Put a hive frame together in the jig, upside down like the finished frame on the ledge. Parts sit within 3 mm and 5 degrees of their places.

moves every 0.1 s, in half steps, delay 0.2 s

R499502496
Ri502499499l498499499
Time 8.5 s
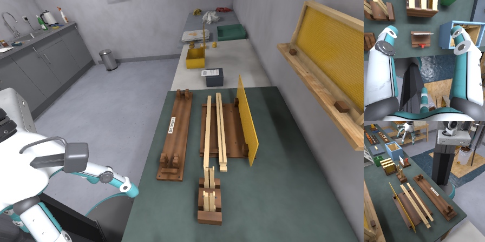C544 R451561267516595474414501449158t500410647i585472647m553573647r447573647l415472647e365444314

Ri510497495l490497495
Ri519494490l481494490
Ri518494489l482494489
Ri517495487l483495487
hold
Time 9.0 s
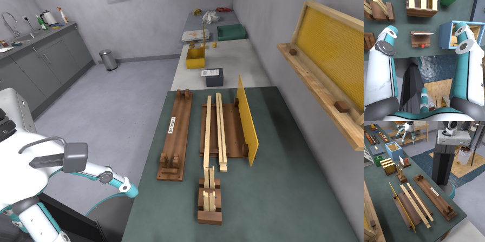C544 R451561267516595474414501449158t500410647i603466638m553573647r447573647l397466638e365444314

Ri509497492l491497492
hold
Ri504499496l496499496
Ri502499498l498499498 B502502500
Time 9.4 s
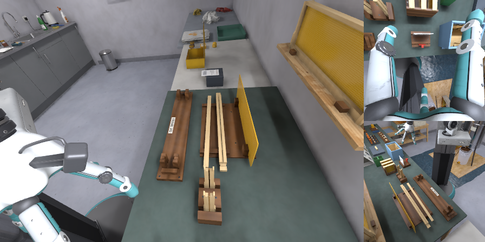C544 R451561267516595474414501449158t500410647i610464632m553573647r447573647l390464632e365444314

B509506500
B517511500
B526517500
B534522500
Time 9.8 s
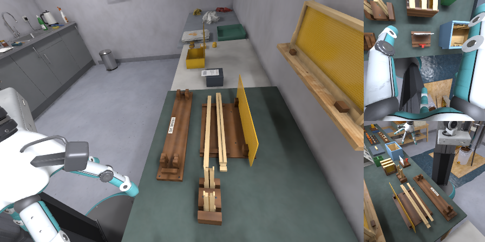C544 R452561271516595475414501449158t500410647i613463629m553573647r447573647l387463629e366444318

B540526499
B545529499
B549532500
B552534500
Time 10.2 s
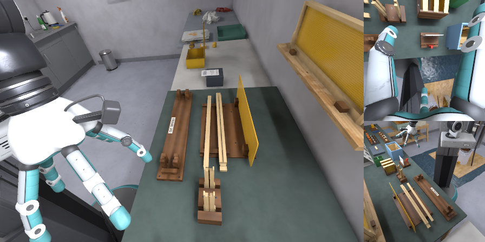C544 R456561288516595474414501449158t500410647i613463629m553573647r447573647l387463629e370444338

B553535499
B554535499
B552534500
B549532500
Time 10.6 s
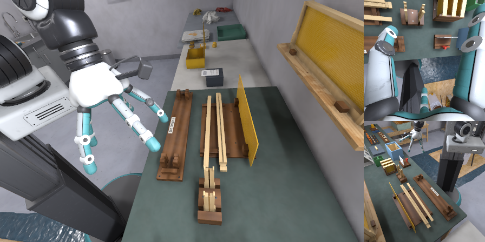C544 R463562315516595474414501449158t500410647i613463629m553573647r447573647l387463629e376444365

B545530500
B540527500
B533522500
B526517500
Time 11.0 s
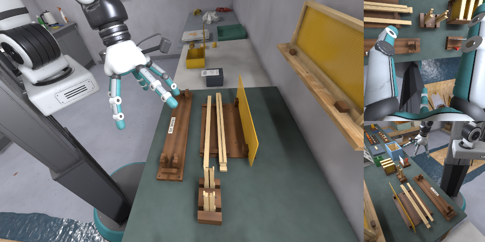C544 R468561342516595474414501449158t500410647i613463629m553573647r447573647l387463629e380444390

B518511500
B509506500
hold
hold
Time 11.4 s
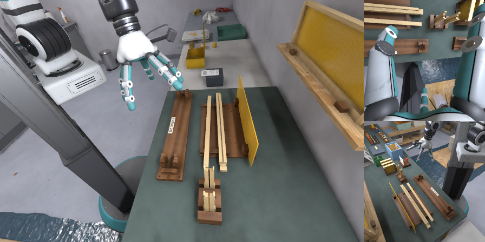C544 R470562351516595474414501449158t500410647i613463629m553573647r447573647l387463629e384444399

hold
hold
hold
R507502505500494500500t500502500m499499500r501499500
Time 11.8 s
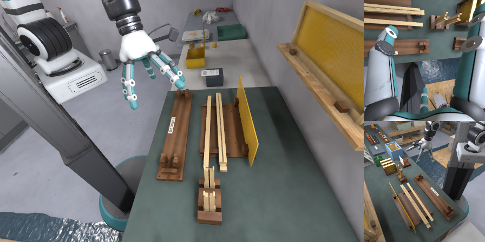C544 R470562351516595475414501449158t500410647i613463629m553573647r447573647l387463629e384444399

R511506507498484501500t500505500m497496500r503496500
R517510512500476503500t500508500m495493500r505493500
R523514515500468503500t500510500m494492500r506492500
R527514517500464503500t500510500m494492500r506492500
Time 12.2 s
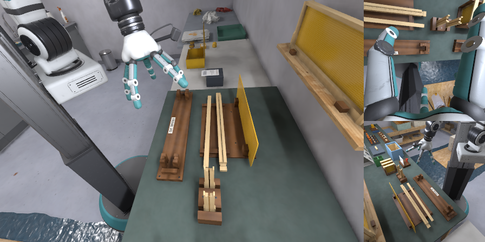C544 R473563352518595476420500440153t500416647i613463629m549568647r451568647l387463629e385444399

R528514518498464501500t500508500m494492500r506492500
R528514518498464501500t500506500m494492500r506492500
R528514515498462501500t500505500m494491500r506491500
R527516517498462501500t500506500m494491500r506491500
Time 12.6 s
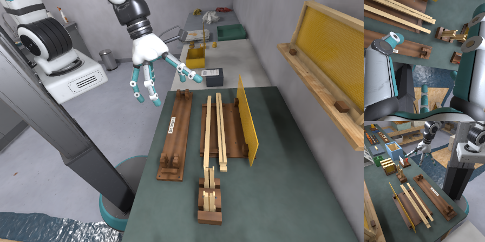C544 R478566356521596480436498423131t500426647i613463629m543559647r457559647l387463629e390445397

R528516518497464500500t500507500m494491500r506491500
R528514518496464501500t500508500m493491500r507491500
R528514518496464501500t500508500m493491500r507491500
R527514517497464503500t500508500m493491500r507491500
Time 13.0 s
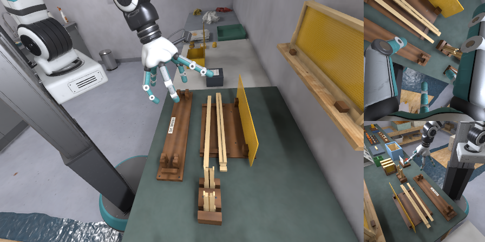C544 R485570360525595484461495408108t500434647i613463629m535548647r465548647l387463629e395446396

R527514517495464504500t500508500m493491500r507491500
R528516518494464502500t500508500m493491500r507491500
R528516518494464502500t500509500m493490500r507490500
R527514517495464504500t500510500m493490500r507490500
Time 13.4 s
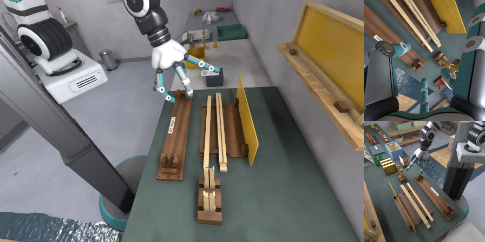C544 R492574365527596488491490401080t500446647i613463629m526536647r474536647l387463629e401448395

R527514517495464504500t500510500m493490500r507490500
R527514517494464505500t500510499m496495499r503495499
R528514518494464505500t500511499m497496499r503496499
R528514518494464505500t500511500
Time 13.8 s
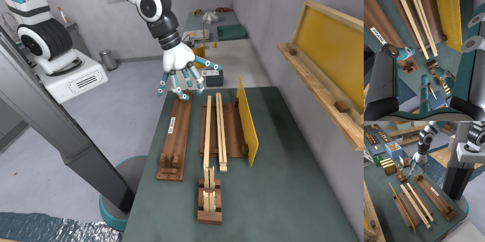C544 R498577369526596492520486403054t500458647i613463629m518526647r481526647l387463629e408450394

R527514517494464505500t500502499m498497499r502498499
R527514517495464507500t500510496i497501502m493490496r507490496l503501502
R527514517495466507500t500502500i499500500m500500501r500500501l501500500
R527514517495466507500i501500499m502502501l499500499
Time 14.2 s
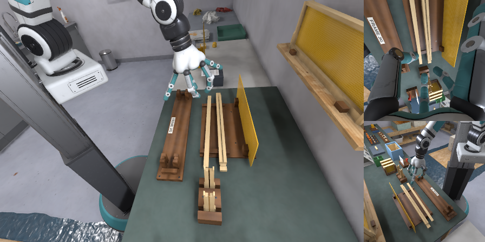C544 R504580372524597494543483411045t500466646i613463629m516523646r483523646l387463629e415453394

R525514518495464507500t500500502r497504502
R525512518496464508500t500507497i498501502m496495497r504494497l502501502
R527512517496464508500t500500501i500500501m501501500r499501500l500500501
R527514517496464508500t500499501m501502501
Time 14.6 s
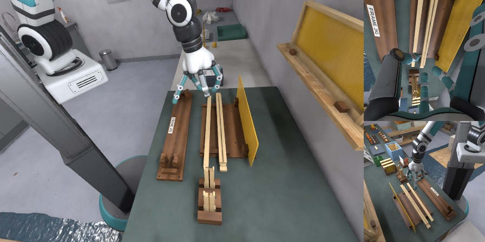C544 R511584377519598496569484429039t500472646i613463629m516522646r484522646l387463629e422458394

R527514517496466508500
R527512517498466510500
R527512517498466510500
R525512518498466510500
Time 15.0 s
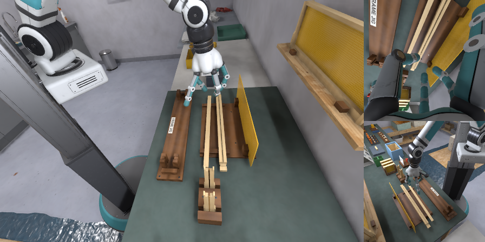C544 R516587380514599498584487448042t500471646i612463629m517523646r483523647l388464629e429463394

R524512516499464511500
R524512516501466510500
R523512515501468510500
R517510512499476508500
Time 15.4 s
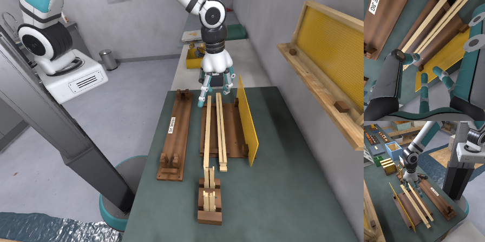C544 R522590384506600499596495473042t500471646i612463629m517523647r483524647l388463629e437470395

R509506508499484506500
R503500503501492502500
hold
hold
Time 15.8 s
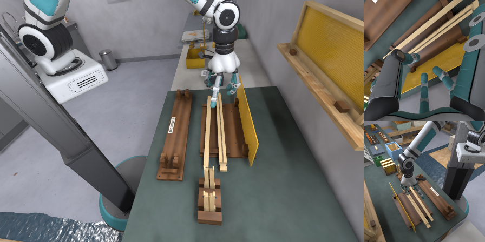C544 R526593386500600500599500489042t500471646i612463629m517523647r483524647l388463629e441474396

hold
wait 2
R494496499
R494494499
hold
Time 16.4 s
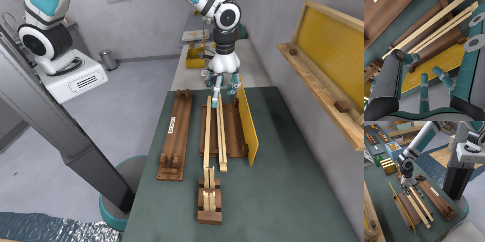C544 R526592386500600500599500489042t500471646i612463629m517523647r483524647l388463629e441474396

hold
hold
R497502500
R497512500e500514500
R497524500e500528500
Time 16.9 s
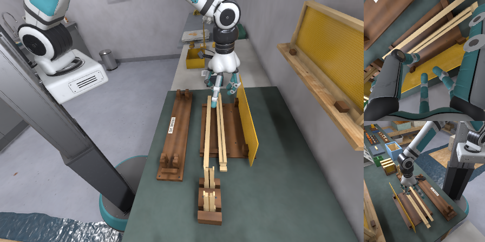C544 R526592386500600500599500489042t500471646i612463629m517523647r483524647l388463629e441474396

R494536499e500538500
R497546500e503544500
R497548500e504546499
R497540500e500542500
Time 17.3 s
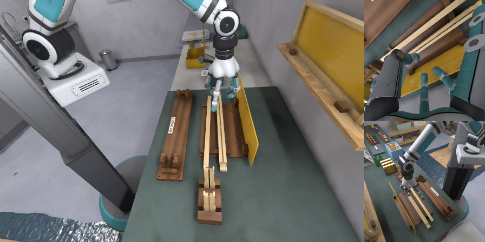C544 R526599386500600500599500489042t500471646i612463629m517523647r483524647l388463629e441482396

R497538500e500542500
R496536501e500542500
R497538500e500542500
R497538500e500542500
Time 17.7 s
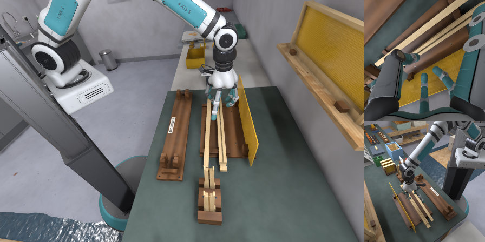C544 R526610386500600500599500489042t500471646i612463629m517523647r483524647l388463629e441491395

R497540500e500542500
R497538500e500542500
R497532500e498540501
R497520500e496530501
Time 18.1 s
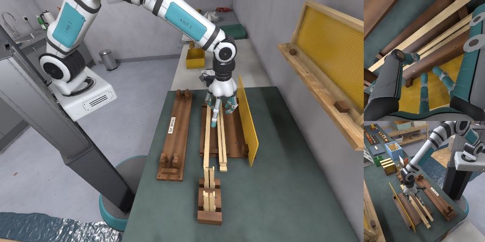C544 R526619386500600500599500489042t500471646i612463629m517523647r483524647l388463629e441500395

R497508500
hold
hold
hold
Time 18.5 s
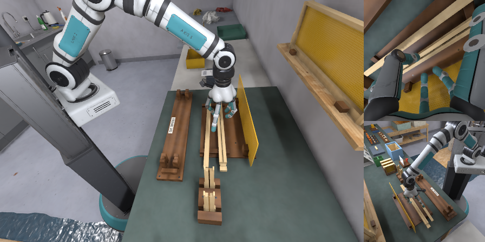C544 R526623386500600500599500489042t500471646i612463629m517523647r483524647l388463629e441504396

hold
R496512498
R497528497
R497546497
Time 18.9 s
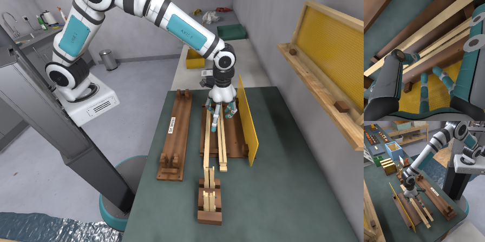C544 R526624386500600500599500489042t500471646i612463629m517523647r483524647l388463629e441505395

R497554500t500501500m499499500r501499500
R497544500500500500500t500505500m497496500r503496500
R497528500
R497512500t500505500m497496500r503496500
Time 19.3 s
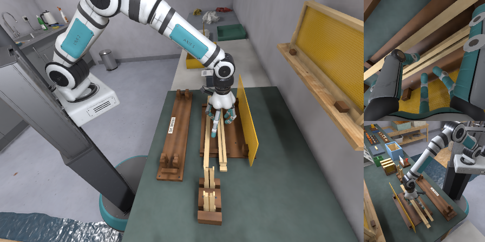C544 R526634386500600500599500489041t500471646i612463629m516523647r483523647l388463629e445510395

R496504501t500505500m497496500r503496500
Rt500505500m497496500r503496500
Rt500499500m499498500r503496500
Rt500506497i500500501m497495497r503495497l500500501
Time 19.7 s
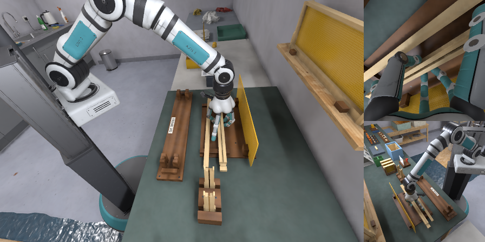C544 R526636386500600500599500489029t500478647i612463629m513518647r487518647l388463629e446511395

R497498500t500518490i496501504m491486491r509487491l504501504
Rt500529481i494502505m486479484r514480484l506502505
Rt500530479i493502506m486478484r514479484l507502506
R497494500i494502505m488478485r511479486l506502505
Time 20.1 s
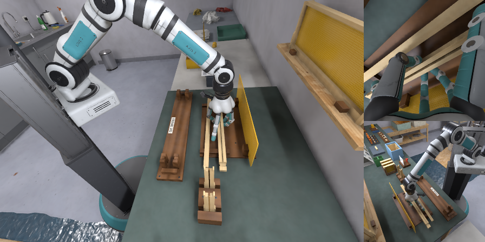C544 R526637386500600500599500489023t500479646i609464632m510516645r491516645l391464632e446511395

R497478500i494502505m490478485r509478486l506502505
R491458502i494502505l506502505
R467442504m491477485r508478486
R440436506
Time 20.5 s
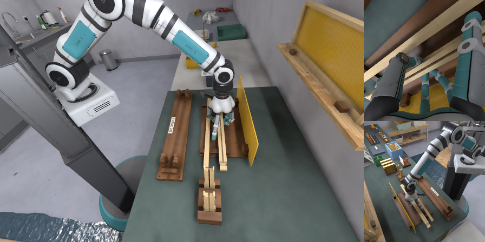C544 R525632386500600500599500489022t500480645i602467638m509516645r492516645l398467638e444508395

R415452511
R401472512
R394482513m492476485r507477486
R394484513
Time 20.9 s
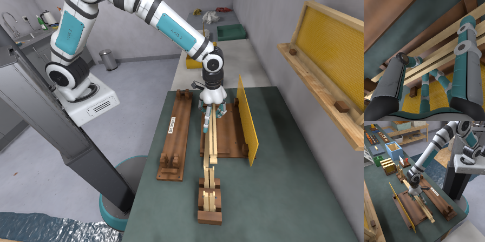C544 R508623388501600500599499489022t500480645i600467640m509516645r492516645l400467640e431494396

R394490513
R401498512m493476485r506477486
R420502510
R440504506
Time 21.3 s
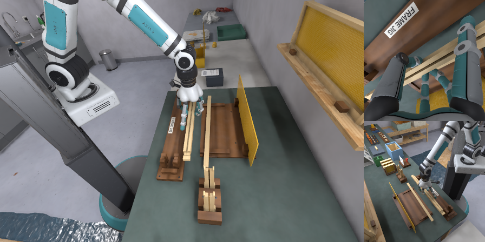C544 R488621390501600500599499489022t500480646i600467640m509516645r491516645l400467640e416484398

R461504504m494476486r505477487
R477502504
R488500502
Rm495476486r504476487
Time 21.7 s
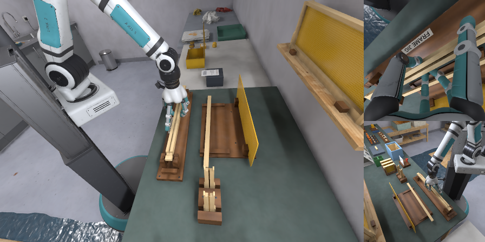C544 R476622391500600500599500489022t500480646i600467640m509516645r491516645l400467640e411482399

hold
hold
Rm496475486
hold
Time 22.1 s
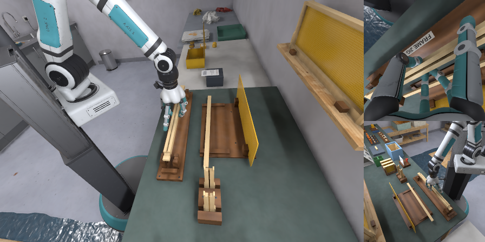C544 R476622391500600500599500489022t500480646i600467640m509516645r491516645l400467640e411482399

R502500499m497475486r503476487
hold
hold
Rt500530479m497476487r502477488
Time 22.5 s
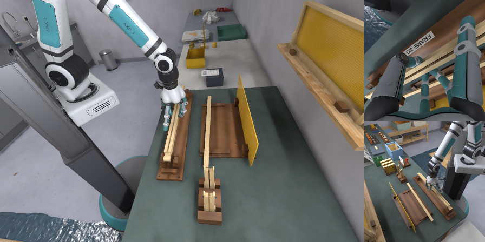C544 R476622391500600500599500489022t500479646i600467640m509516645r491516645l400467640e411482399

hold
R497500500
R500506500500500503500m498475487r501476488
R500514500499500506500
R500520500499500506500
R497526500
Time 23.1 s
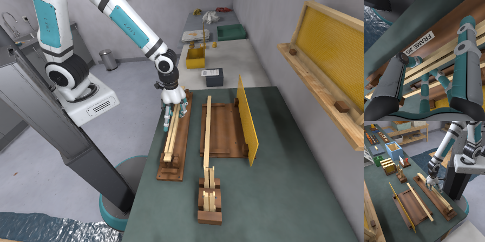C544 R476624391498600500599502489022t500479646i600467640m509516645r491516645l400467640e413483399

R497540500m499475487r500476488
R500550500
R500546500
R499534498t500524485m496482490r503483491
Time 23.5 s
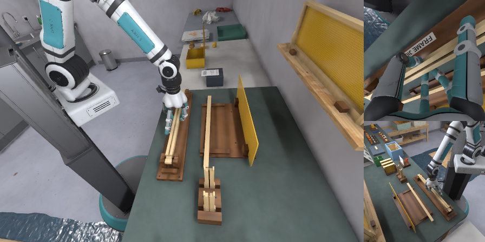C544 R476633391497600500599503489022t500479646i600467640m510515645r490515645l400467640e420487398

R497518500t500509496m499494498r500494498
R497506500t500499500m501500500r499500500
Rm501500500r499500500
Rt500500499m501500500r499501500
